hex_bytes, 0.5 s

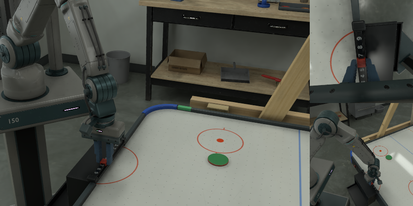R -129 660 947, 0 100 0, -96 0 29, 21. Camera 1595, 1 45 89, 100 -2 0

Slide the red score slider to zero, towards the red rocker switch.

6A380280380B806801DF2
